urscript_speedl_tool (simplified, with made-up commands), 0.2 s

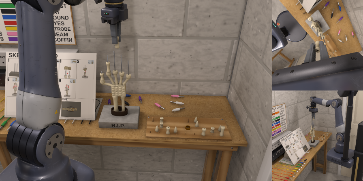R -76 296 894, 1 100 1, 41 -1 91, 14. Base. Camera 674, 0 50 87, 100 1 0

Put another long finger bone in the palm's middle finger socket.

speedl(in_tool([0.072, 0.014, -0.009, 0.00, 0.00, 0.00]), a=5)
rq_move(255)
set_base([0.000, 0.000, 0.00])
